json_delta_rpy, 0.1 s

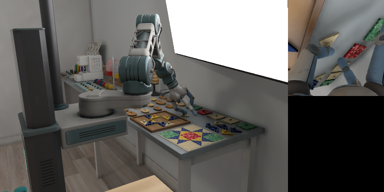R 613 117 41, 49 -14 -86, 82 -24 51, 17, tips 0 -18 158, 124 0 138, 0 18 157, -124 0 138. Base. Camera -245 -963 465, 46 85 -24, 87 -48 -3

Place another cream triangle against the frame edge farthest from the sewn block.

{"arm": {"position": {"x": -0.9, "y": 1.1, "z": 2.6}, "grip": 0.12}}
